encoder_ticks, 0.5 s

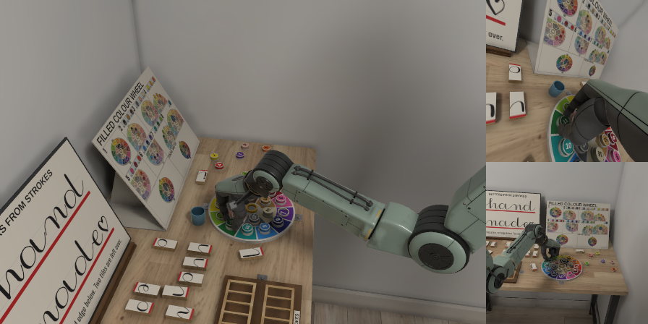R joints 20 14 85 -16 -66 26, 630 -237 34, 1 0 -100, 71 -70 1, 8, tips 20 38 148, 21 75 150, 8 54 77, -14 51 68. Torso joints 713. Base. Camera 475 568 815, 13 -80 -59, -99 -17 2
2278,2208,3020,1868,1303,2349,8,20,38,148,21,75,150,8,54,77,-14,51,68,713,0,0,2048

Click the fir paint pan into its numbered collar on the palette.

2277,2214,2970,1863,1337,2361,0,27,83,126,30,32,127,8,54,76,-14,52,68,712,0,0,2048
